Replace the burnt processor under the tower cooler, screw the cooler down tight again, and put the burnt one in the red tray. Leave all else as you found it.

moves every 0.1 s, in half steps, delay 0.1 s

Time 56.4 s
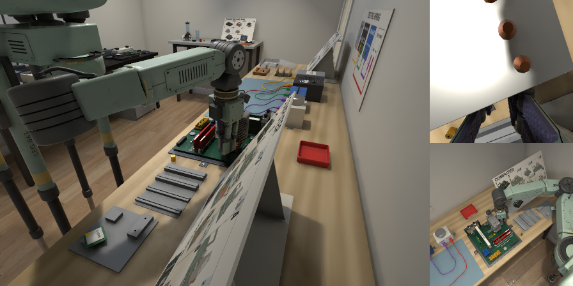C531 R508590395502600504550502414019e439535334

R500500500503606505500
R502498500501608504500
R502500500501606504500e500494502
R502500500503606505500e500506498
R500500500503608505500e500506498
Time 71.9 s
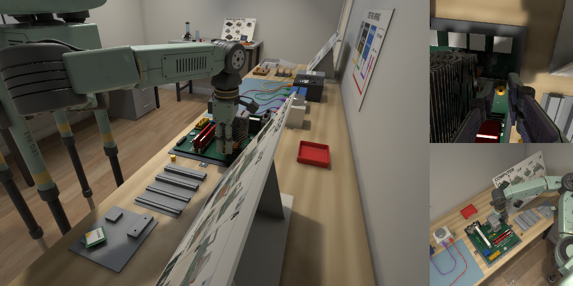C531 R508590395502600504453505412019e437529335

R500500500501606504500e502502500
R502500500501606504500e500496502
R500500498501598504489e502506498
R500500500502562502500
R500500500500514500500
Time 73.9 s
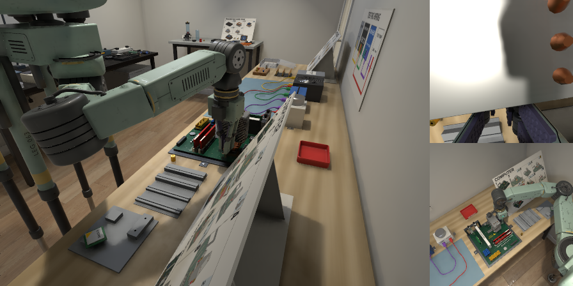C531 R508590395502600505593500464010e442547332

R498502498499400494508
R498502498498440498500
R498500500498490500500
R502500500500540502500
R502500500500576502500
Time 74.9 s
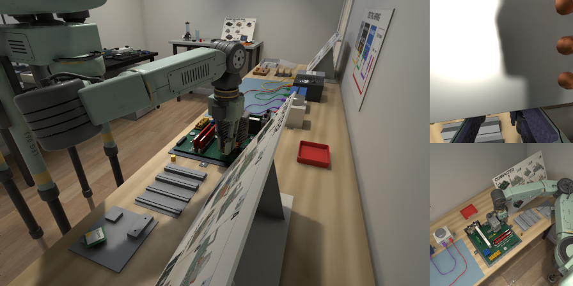C531 R508590395501600501574500433019e441537334

R502500500498588502488
R502500500498554502500
R500500500500508500500
R498500500500454500500
R498498498500412500500
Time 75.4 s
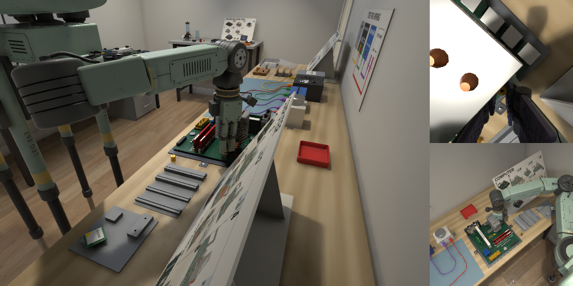C531 R508590395500600500539500408012e441534335

R500498500500392500500
R500498500500390500500
R500498500500390500500
R500498498500398500500
R500498498500434500500
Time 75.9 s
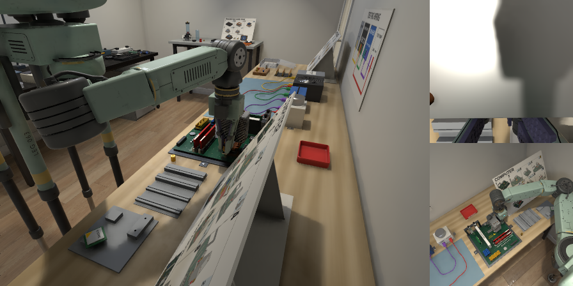C531 R508590395500600500598500481011e443542334

hold
hold
hold
R500486500
R498474500
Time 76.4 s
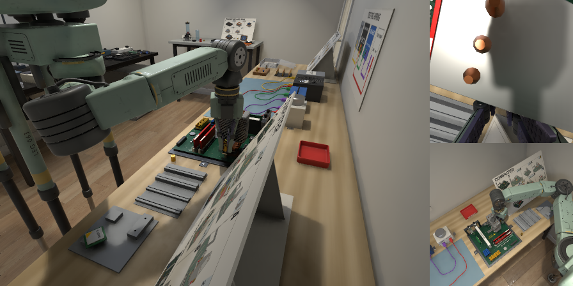C531 R508589395500600500600500500010e443542334

R486470498500502500500e486468502
R472474496500508500500e468456497
R447486492500516500500e447464488
R423500487500524500500e428486478
R407508485500530500500
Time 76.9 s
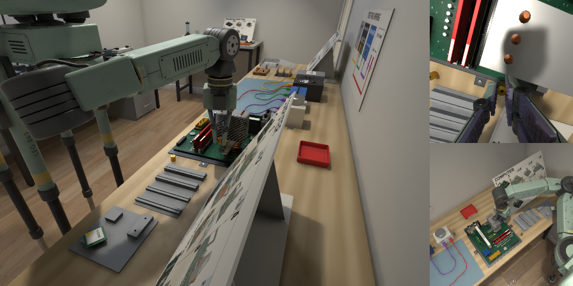C531 R497584393501600500599499489010e432534331

R403510484502532502500
R421524487502530502500
R450542493502526502500
R476556497500518502500
R492560499500512502500
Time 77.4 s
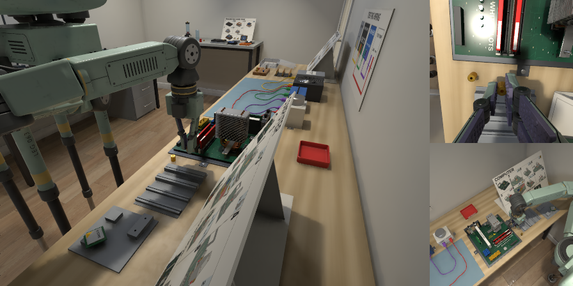C531 R480591391501600500594500466010e416537327

R500546500
R500526500500500500513
R500512500
hold
hold
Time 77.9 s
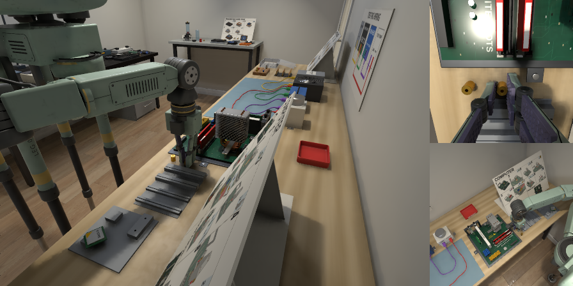C531 R480600391500600500593500463022e416540327

hold
hold
R500480500
R500460500500500500540
R502444500500500500540
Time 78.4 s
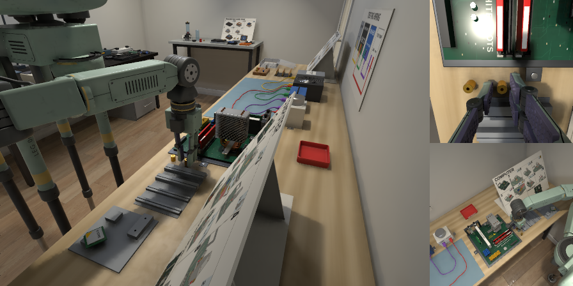C531 R480594391500600500593500463027e416538327

R504434503500500500540
R511430506500500500540
R519428509500502500540
R525432512500500500540
R528434514500500500540
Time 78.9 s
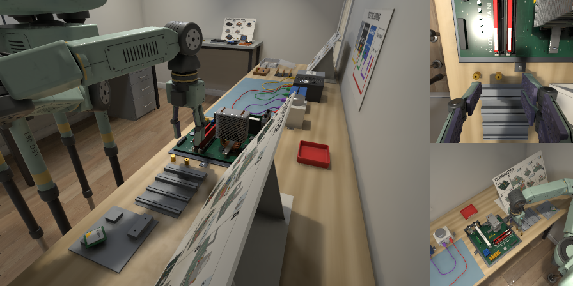C531 R483576392500600500593500463065e419529330

R532436517500500500540
R538444519500500500536
R549462525
R558480531
R564492533
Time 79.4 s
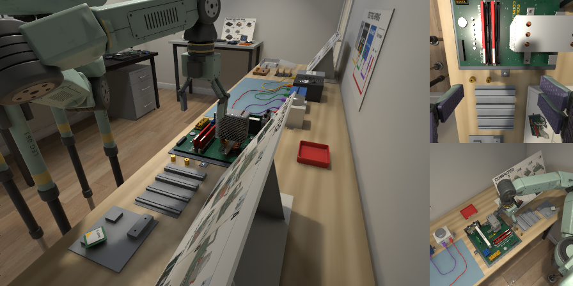C531 R496564399500600500593500463109e432521337

R564498533
R566500532
R562502531
R547506525
R530516514
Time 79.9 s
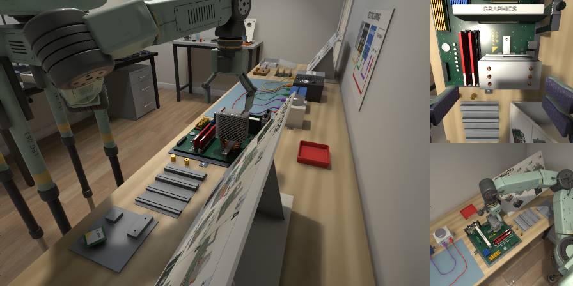C531 R512564407500600500593500463110e448518345

R513536506
R504554503
R500554500
R500542500
R500522498
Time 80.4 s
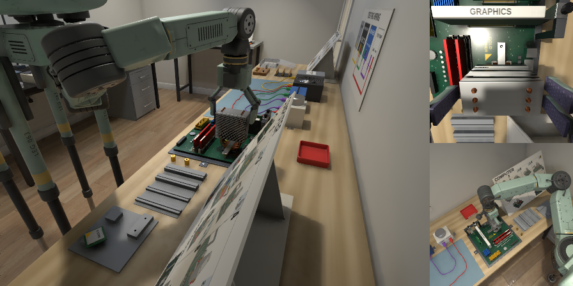C531 R513576408500600500593500463110e450523344

hold
hold
R500500500500500500472
hold
hold
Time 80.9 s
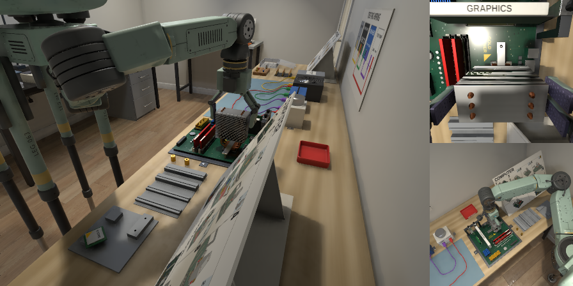C531 R513576408500600500593500463100e450524344

hold
hold
hold
hold
hold
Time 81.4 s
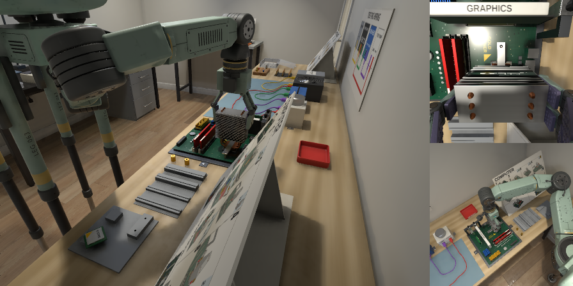C531 R513576408500600500593500463092e450524344

hold
hold
hold
hold
R500486500
R500470500
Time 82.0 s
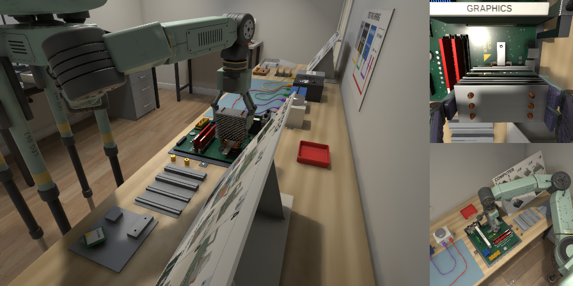C531 R513576408500600500593500463091e450523344

R498458500
R500458500
R516470490
R531484478
R551494465
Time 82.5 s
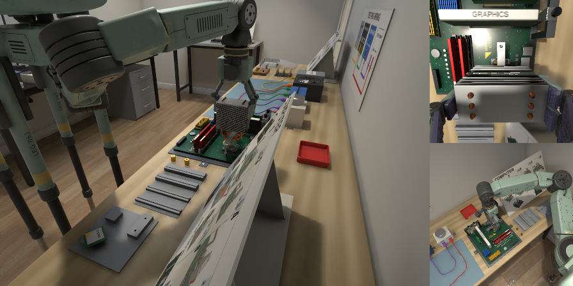C531 R516568406500600500593500463091e450521345

R567498453
R579498443
R581498441
R579500441
R572506448
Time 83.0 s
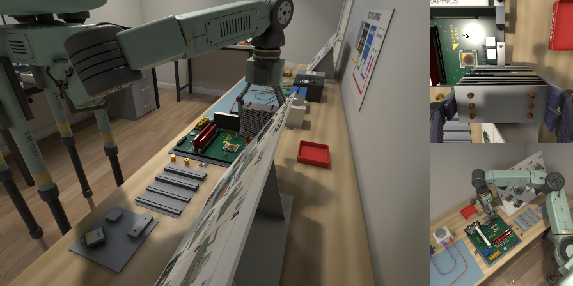C531 R537568390499600500593501463091e458525349

R556524462
R534544477
R514552490
R502552498
R500538502
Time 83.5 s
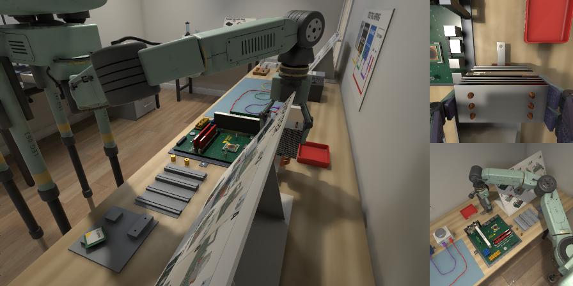C531 R545577384500600500593500463091e462531350

R498524500500500500516
R500508500
R500500500
hold
hold
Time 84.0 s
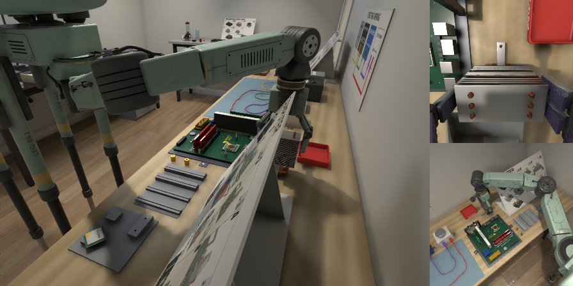C531 R545582385500600500593500463108e462532349

hold
hold
hold
R500484500
R500464500
R500442500500492500500
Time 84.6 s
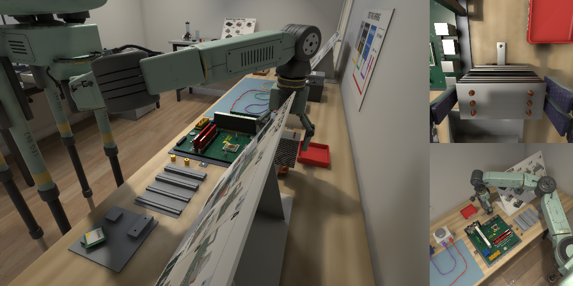C531 R545578385500600500593500463108e462531350

R496434501500482500460
R484446512498466498460
R468466526499450496460
R450486537497436493460
R437496546497428493460
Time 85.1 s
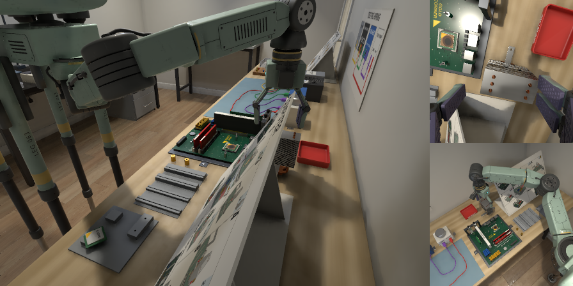C531 R537567391505600499600495507083e458526348

R435508547497428495460
R439520546495428495460
R443542542495426495465
R451558535492426497500
R457566532492428497500
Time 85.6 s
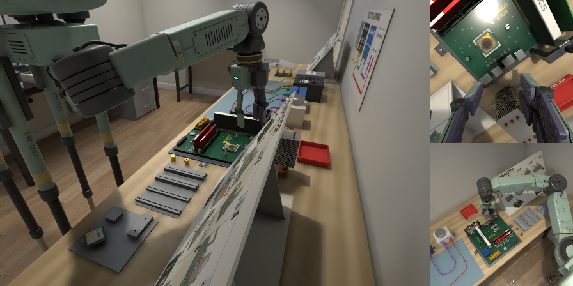C531 R523574401511599498577493563043e452532341

R461566531492432497500
R468558524494442497500
R480546513494456497500
R489536507496472497500
R495528503498486500500
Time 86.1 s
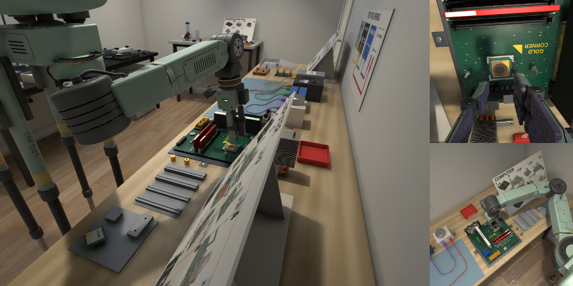C531 R516589406515599498539496592035e451541338

R500514500
hold
hold
hold
R500514502
R500526502
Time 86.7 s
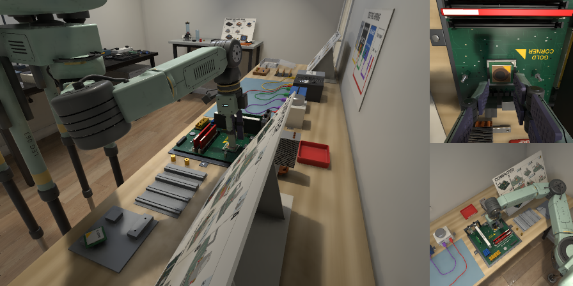C531 R516591407515599498537496593035e451543338

R502526500
R500516500
R500508500
R500502500
R500502500500500500490
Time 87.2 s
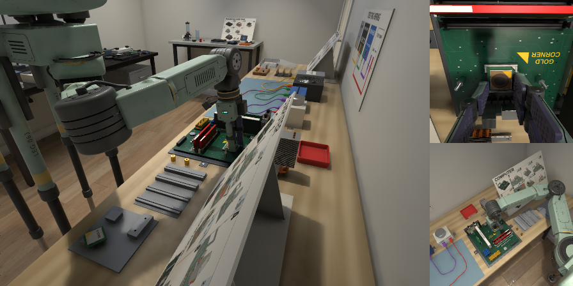C531 R516595407515599498537496593035e451544337

hold
hold
hold
hold
hold
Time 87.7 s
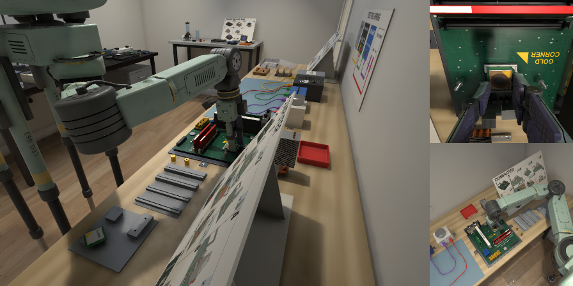C531 R516595407515599498537497593029e451544337

hold
hold
R500488500
R502470500
R506448499
R516434498
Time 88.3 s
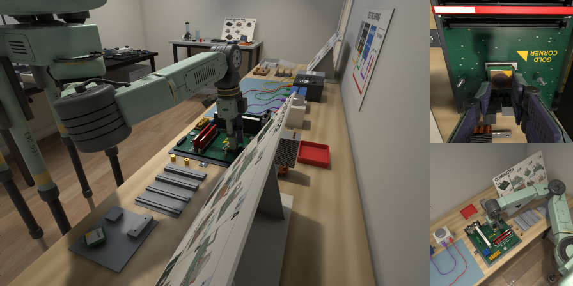C531 R516589407515599498537496593029e451541338

R541424498500502500500
R563422497500504500500
R576424495500504500500
R579430495
R577454495500502498500
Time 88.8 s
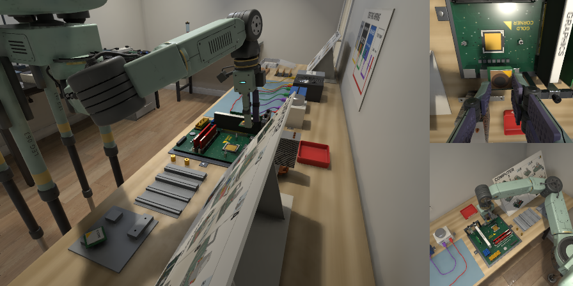C531 R530570406514599498539496592029e460532347

R576484495498504498500
R584516494498504498500
R596538493
R602552492500504498500
R600556492
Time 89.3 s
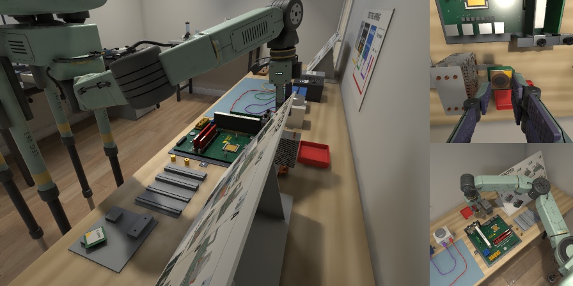C531 R554571404513599498541496591029e473534360

R598554492498504498500
R588550492
R569538496499502496500
R545526496
R523514497
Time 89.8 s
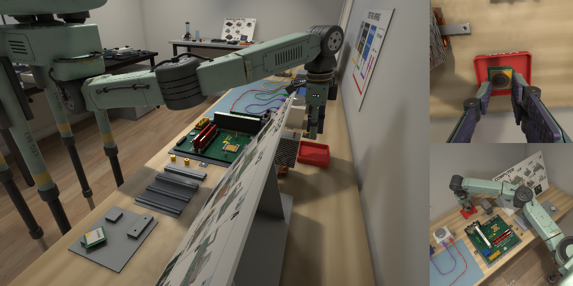C531 R576583402513599498544496590029e485540374

hold
hold
hold
R498518502
R497540504
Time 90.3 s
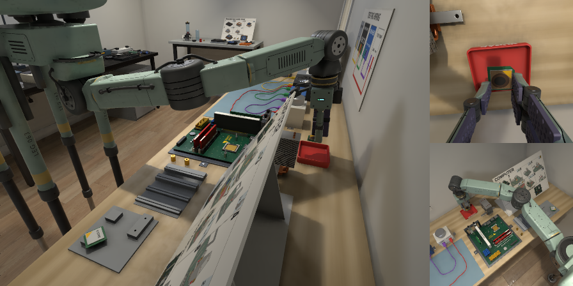C531 R578584402515599497544496590029e485541374

R497558504
R498562502
R500546500
R500528500500500500510
R500510502500500500508
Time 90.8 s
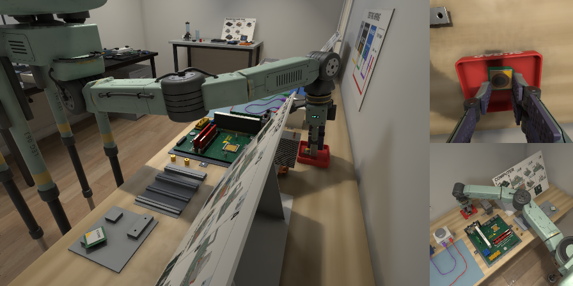C531 R577598403514599497544496590030e485547372

hold
hold
hold
hold
R500482500
R496460499500500500507
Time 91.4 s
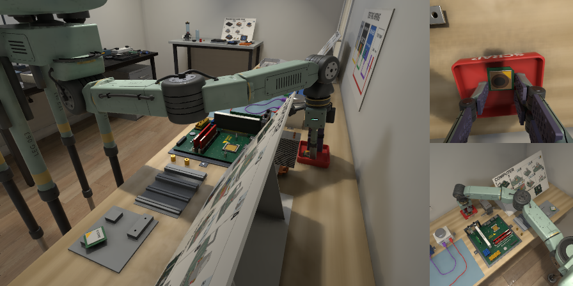C531 R577598403514599497544496590037e485547372

R484434502500502500500
R471416502502506502500
R463406503502508502500
R455404502502508502500
R437414501501510504500
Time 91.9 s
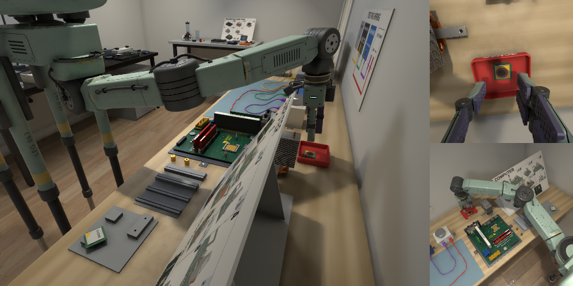C531 R571578403514599498548496588044e480535369

R423432503501510504500
R407458501501508504500
R395482499501508504500
R391498497503510505500e443502433
R390502494503510505500
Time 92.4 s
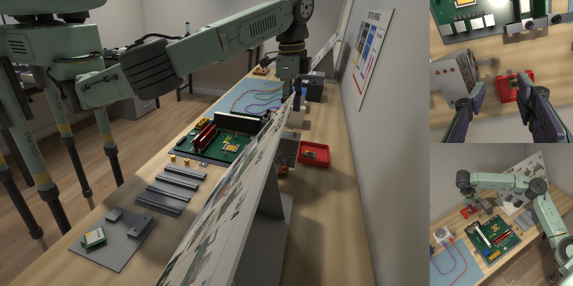C531 R547565404512599497555496583044e466529354

R391510485501508504500
R394516475501508506500
R398524463503510507500
R403528456503510505500
R406530452503508505500
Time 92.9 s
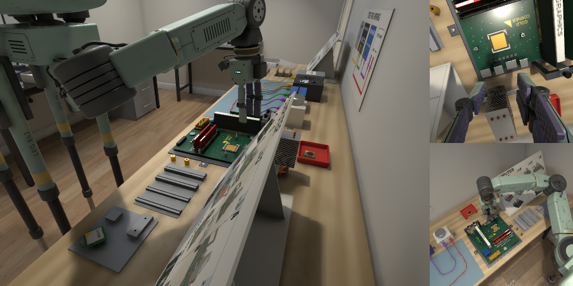C531 R519569397510600498562495578044e446532338

R404530452501508504500e399498457
R404532452501508506500e392490464
R406530452501508506500
R409528447501510504500
R412526437501510504500e388530476
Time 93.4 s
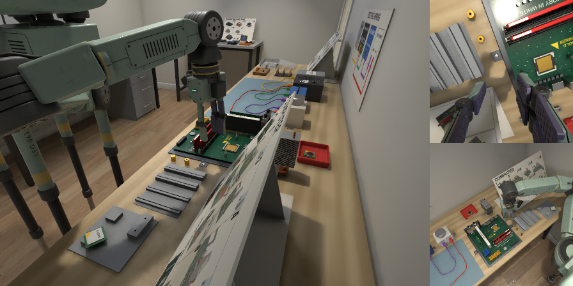C531 R493577385507600498568497573044e418535328

R421520428501508504500e378502493
R425518419501508504500e374500502
R431514417501508504500
R433514414501510504500e393512515
R434512412501510504500e395498526
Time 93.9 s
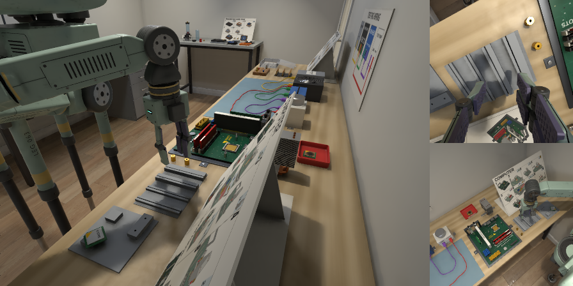C531 R472581364504600500574497567044e386539328

R434512412499508504500e405506527
R433512414499508504500e415512528
R433512414499510504500e416490539
R434512412500510502500e426490540
R437510416500508502500
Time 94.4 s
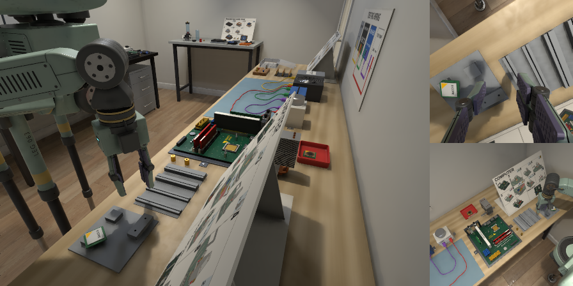C531 R454585340502600500580499560044e362539338

R446512428500506502500
R456512441499506504500
R471512462
R486514482498502502500
R495510493
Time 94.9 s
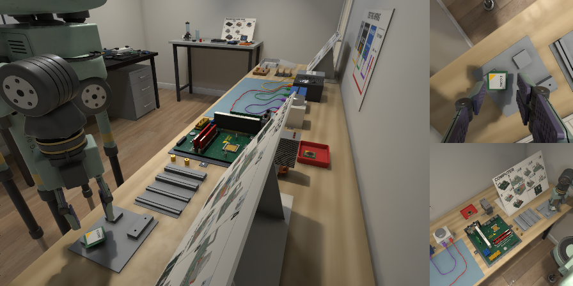C531 R442588325500600501583499556044e354543341

hold
hold
R502514498500500500489
R504530499
R502534498498500500500
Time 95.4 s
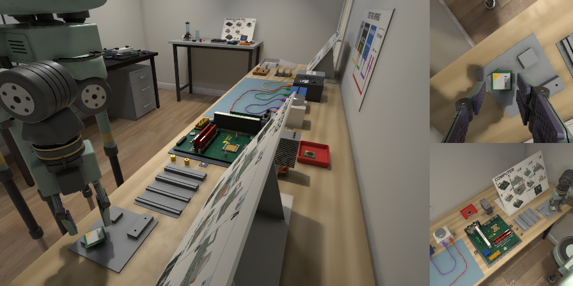C531 R442591324500600500583500556039e354545341

R502528498
R500520498
R500514500
hold
hold
